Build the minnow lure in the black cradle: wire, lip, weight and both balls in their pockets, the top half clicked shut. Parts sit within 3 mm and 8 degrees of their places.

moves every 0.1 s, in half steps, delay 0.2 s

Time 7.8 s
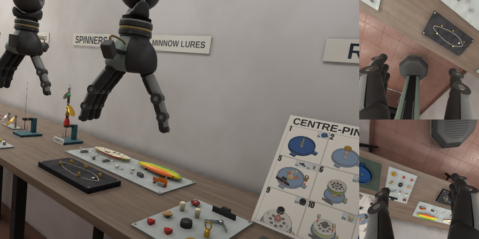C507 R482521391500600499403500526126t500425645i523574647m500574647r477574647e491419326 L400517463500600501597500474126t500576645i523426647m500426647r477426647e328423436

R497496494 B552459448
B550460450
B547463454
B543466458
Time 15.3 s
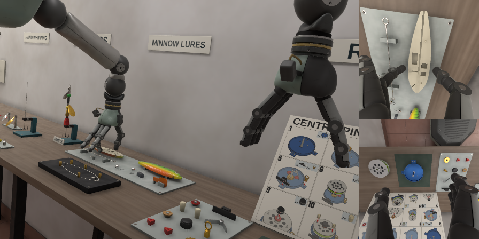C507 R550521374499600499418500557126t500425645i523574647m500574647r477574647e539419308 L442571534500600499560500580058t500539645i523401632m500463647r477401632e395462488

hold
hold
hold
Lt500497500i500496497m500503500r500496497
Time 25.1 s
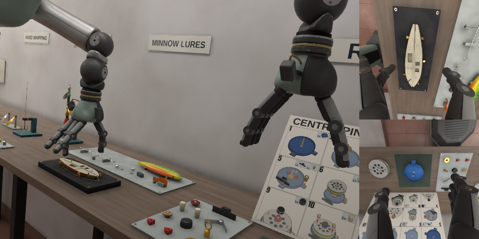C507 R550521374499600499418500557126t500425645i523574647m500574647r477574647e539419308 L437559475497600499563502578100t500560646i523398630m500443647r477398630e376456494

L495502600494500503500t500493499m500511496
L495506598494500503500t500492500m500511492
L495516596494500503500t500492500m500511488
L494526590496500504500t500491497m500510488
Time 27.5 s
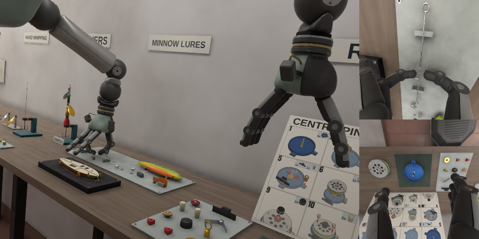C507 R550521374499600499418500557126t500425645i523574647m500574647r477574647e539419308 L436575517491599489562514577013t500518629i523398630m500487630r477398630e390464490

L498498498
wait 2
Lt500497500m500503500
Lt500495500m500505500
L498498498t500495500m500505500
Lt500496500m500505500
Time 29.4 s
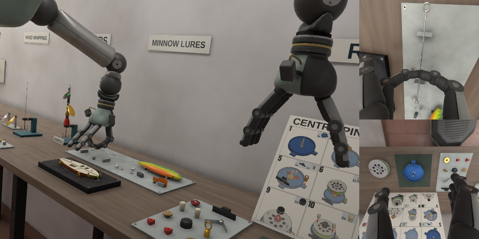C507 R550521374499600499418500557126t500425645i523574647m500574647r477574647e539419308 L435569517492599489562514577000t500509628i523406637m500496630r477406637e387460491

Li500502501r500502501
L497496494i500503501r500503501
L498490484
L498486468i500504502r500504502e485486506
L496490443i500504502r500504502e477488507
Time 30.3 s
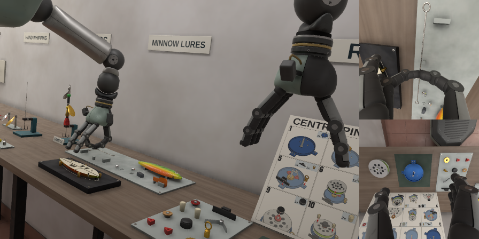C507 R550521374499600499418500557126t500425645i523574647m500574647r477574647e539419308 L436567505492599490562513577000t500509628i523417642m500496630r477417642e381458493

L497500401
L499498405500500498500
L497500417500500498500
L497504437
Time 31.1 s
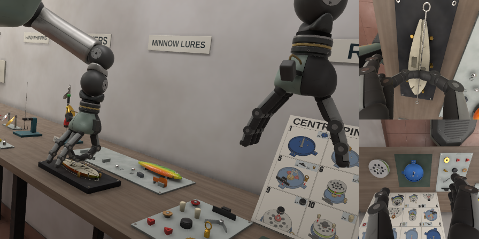C507 R550521374499600499418500557126t500425645i523574647m500574647r477574647e539419308 L435568470494600492562510578000t500509628i523417642m500496630r477417642e377463493

hold
hold
L498504500
L498508500
L498508500
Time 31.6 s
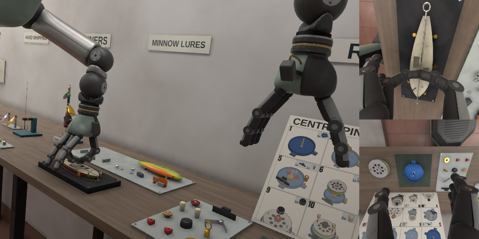C507 R550521374499600499418500557126t500425645i523574647m500574647r477574647e539419308 L435569469494600492562510578000t500509628i523417642m500496630r477417642e377464492

L498508502e504498500
hold
hold
hold
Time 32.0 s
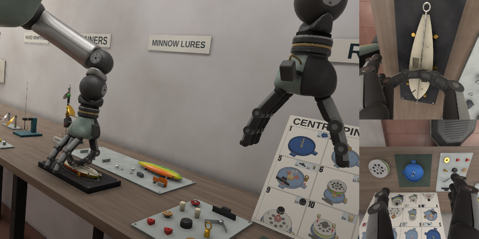C507 R550521374499600499418500557126t500425645i523574647m500574647r477574647e539419308 L435572469494599492562510578000t500509628i523417642m500496630r477417642e378464492

Lt500498499m500504498
Lt500499500m500501500
Lt500501500m500499500
hold
Lt500502500m500498500
Lt500503500i500496498m500496500r500496498
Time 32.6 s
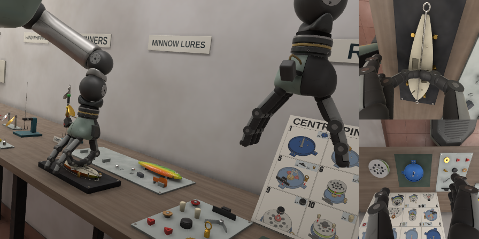C507 R550521374499600499418500557126t500425645i523574647m500574647r477574647e539419308 L435572469494600492562510578000t500509629i523417642m500496631r477417642e378464492

Lt500506500i500489494m500493500r500489494
Lt500507500i500485491m500492500r500485491
Lt500505500i500487491r500487491
Lt500502500i500491493r500491493
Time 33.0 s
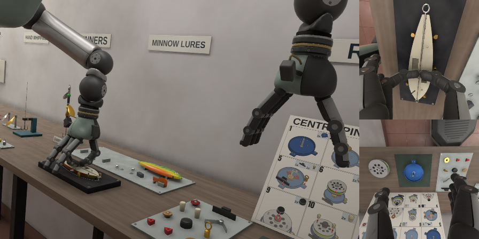C507 R550521374499600499418500557126t500425645i523574647m500574647r477574647e539419308 L435572469494600492562510578003t500512629i523413640m500492630r477413640e378464492

hold
Li500497497r500497497
hold
L498490498i500498498r500498498
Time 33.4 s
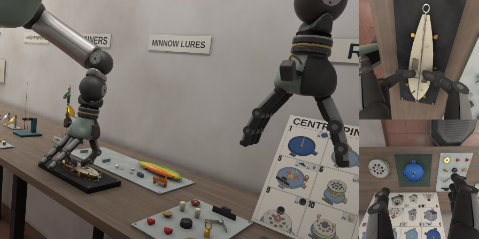C507 R550521374499600499418500557126t500425645i523574647m500574647r477574647e539419308 L435572469494600492562510578013t500516629i523399631m500486631r477399631e378464492

L500478498
L510472499500500498500i500496496r500496496
L524472499
L549480497502502500500
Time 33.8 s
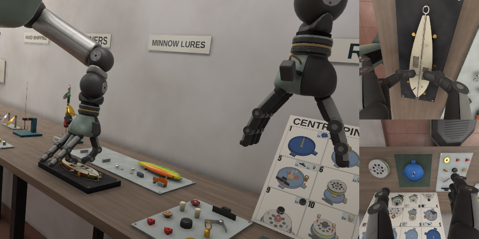C507 R550521374499600499418500557126t500425645i523574647m500574647r477574647e539419308 L436569469494600492562510578013t500516629i523400631m500486631r477400631e378463493

L573492496502502500500r500498498
L589498496
L595498497500500498500
L595498495
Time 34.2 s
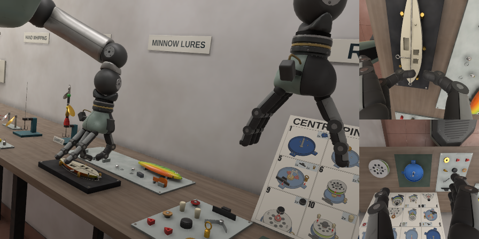C507 R550521374499600499418500557126t500425645i523574647m500574647r477574647e539419308 L449566468494600493563509577013t500516629i523400631m500486631r477400632e387462491

L595498495502502498500
L597498495
L599498495502500496500
L593500496502500496500
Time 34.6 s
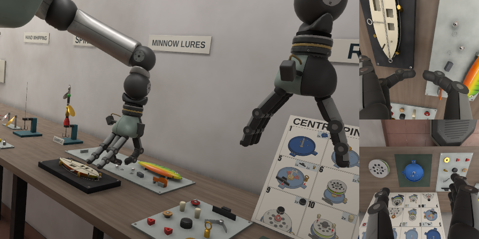C507 R550521374499600499418500557126t500425645i523574647m500574647r477574647e539419308 L471565467495600494564508577013t500516629i523400631m500486631r477400632e406463483

L589500496
L573500496502502498500
L550502500
L528506501
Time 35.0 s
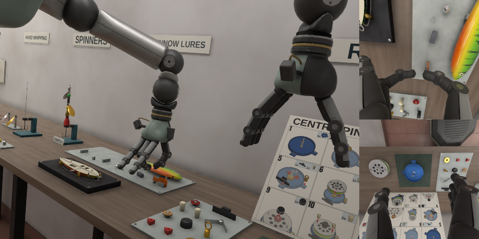C507 R550521374499600499418500557126t500425645i523574647m500574647r477574647e539419308 L491566466496600494564507577013t500516629i523400631m500486631r477400632e425463468

L508508501
hold
L496500500
hold
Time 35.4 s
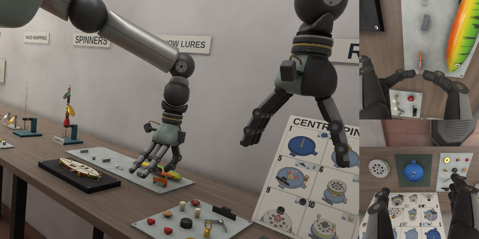C507 R550521374499600499418500557126t500425645i523574647m500574647r477574647e539419308 L497567466496600495564507576013t500516629i523400631m500486631r477400632e434464458

hold
hold
hold
L494498499
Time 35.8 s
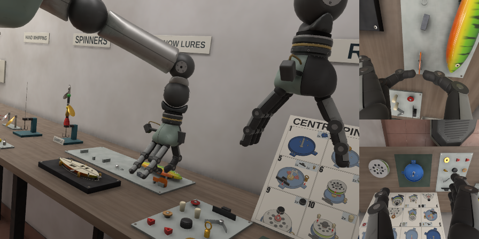C507 R550521374499600499418500557126t500425645i523574647m500574647r477574647e539419308 L497567466496600495564506576013t500516629i523400631m500486631r477400632e434465457

L492498499
hold
hold
hold
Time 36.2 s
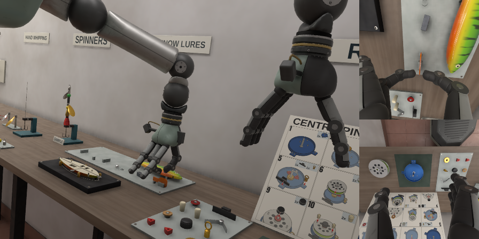C507 R550521374499600499418500557126t500425645i523574647m500574647r477574647e539419308 L497568466496600495564506576013t500516629i523400631m500486631r477400632e433465458

L496506498500498498500
L496516496500496498500
L494520497
L496520498
L496516500
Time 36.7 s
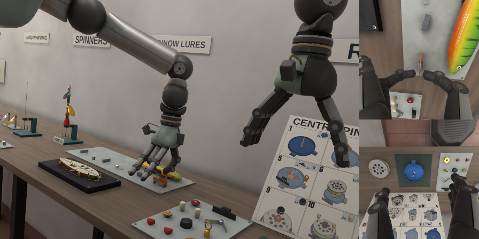C507 R550521374499600499418500557126t500425645i523574647m500574647r477574647e539419308 L497569466497600495563506577013t500516629i523400631m500486631r477400632e433466458

L496510498
L496504500
hold
hold
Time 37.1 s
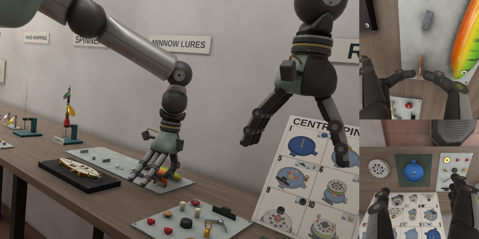C507 R550521374499600499418500557126t500425645i523574647m500574647r477574647e539419308 L497573466497600495563506578013t500516629i523400631m500486631r477400632e434468455

hold
Lt500497500i500498498m500503500
L494498497t500495500m500505500
Lm500505500
Lt500496500i500497497m500505500
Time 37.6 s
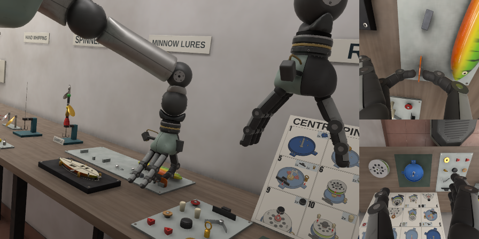C507 R550521374499600499418500557126t500425645i523574647m500574647r477574647e539419308 L497574466497600495563506577010t500515629i523400632m500487631r477400632e434469454

Lt500496500m500505500
Lm500505500
Lt500501500m500501500
Lt500500499i500497497m500503498r500498498
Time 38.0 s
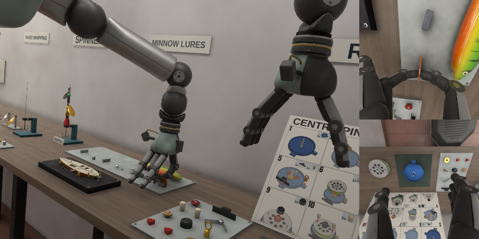C507 R550521374499600499418500557126t500425645i523574647m500574647r477574647e539419308 L497574466497600495563506577000t500510629i523401632m500493631r477400632e434469455

Lt500498498i500500499m500506496r500501500
Lt500496497i500503503m500507495r500504503
L496494500i500505504r500505504
L496486500t500495498i500505504m500507497r500504503
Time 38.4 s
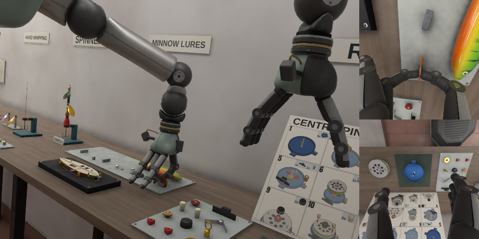C507 R550521374499600499418500557126t500425645i523574647m500574647r477574647e539419308 L497574466497600495563506577000t500511628i523403634m500494630r477403634e434469455

L490474497500502500500i500505503r500503502
L483462494500504500500i500504503
L463462490500510500500m500507496
L440470481500520500500
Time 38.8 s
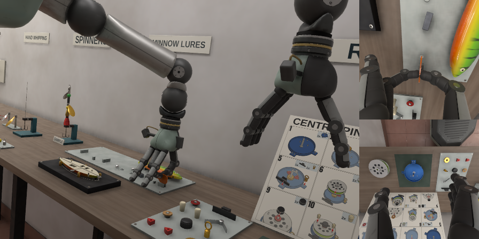C507 R550521374499600499418500557126t500425645i523574647m500574647r477574647e539419308 L496570466497600495564506577000t500510628i523410640m500494630r477411640e433467457

L420482475500528500500e438480567
L403492469500532500500
L397498464500536500500
L395498464500538502500r500498499
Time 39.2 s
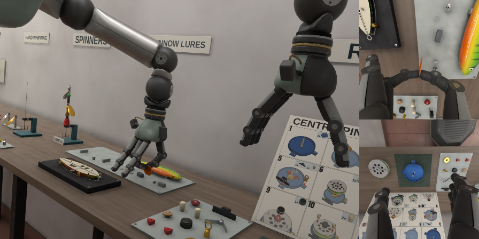C507 R550521374499600499418500557126t500425645i523574647m500574647r477574647e539419308 L483565462496600497575505565000t500510628i523411640m500494630r477413641e421462472

L399498466498536502500
L401500467498534500500
L415502470500530500500
L432506478500524502500
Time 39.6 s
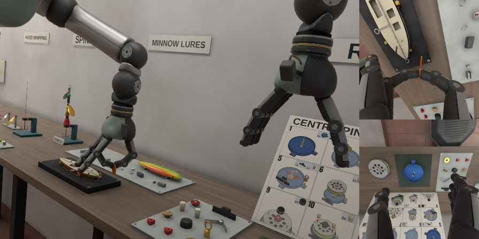C507 R550521374499600499418500557126t500425645i523574647m500574647r477574647e539419308 L460565455495600498590505543000t500510628i523411640m500494630r477412641e406460484

L457512487500514502500
L477516491
L492512497500502500500
L496506500
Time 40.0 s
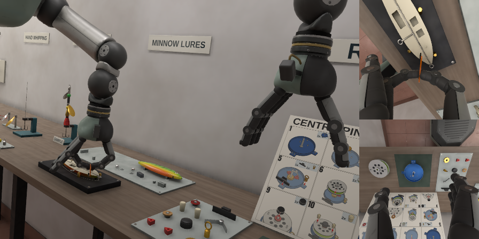C507 R550521374499600499418500557126t500425645i523574647m500574647r477574647e539419308 L448567450495600499596505528000t500510628i523411640m500494630r477411640e398461487

hold
hold
hold
hold
hold
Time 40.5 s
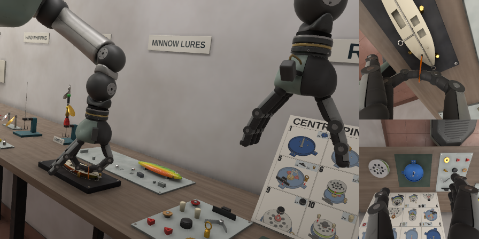C507 R550521374499600499418500557126t500425645i523574647m500574647r477574647e539419308 L447569450495600499596505528000t500510628i523411640m500494630r477411640e398462487

L502500500
hold
hold
hold
L496500500
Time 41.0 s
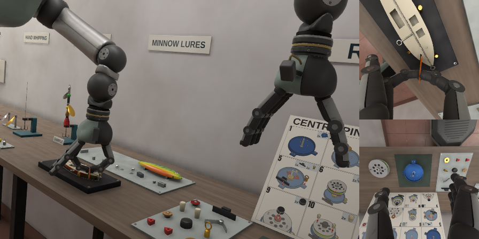C507 R550521374499600499418500557126t500425645i523574647m500574647r477574647e539419308 L448569450495600499596505528000t500510628i523411640m500494630r477411640e398462487

L496504500
L496506500500500502500
L496506500
L498504498
L498504498
L498504500
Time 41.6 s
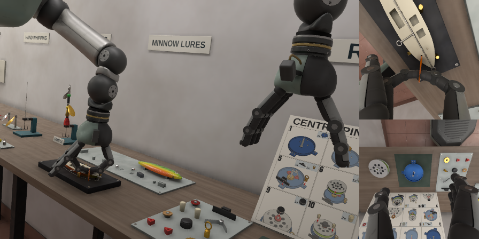C507 R550521374499600499418500557126t500425645i523574647m500574647r477574647e539419308 L448570450494600499596506528000t500510628i523411640m500494630r477411640e399463487

L496504502
L498502502
hold
L498500500
